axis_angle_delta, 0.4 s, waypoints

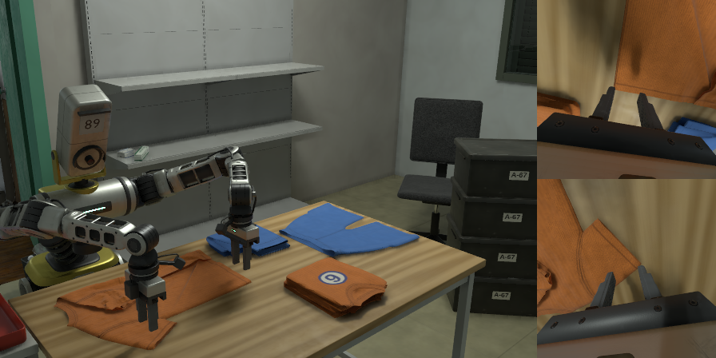R 590 -85 61, 0 0 -100, 100 0 0, 41. L 489 271 62, 0 0 -100, -100 0 0, 40. Base. Camera 1646 -608 778, -73 62 -30, 65 76 0

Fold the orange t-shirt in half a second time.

right position: 0.0 -0.2 -1.5; gripper: 3.9
left position: 0.0 0.0 -1.5; gripper: 3.7
base: 0.0 0.0 0.0
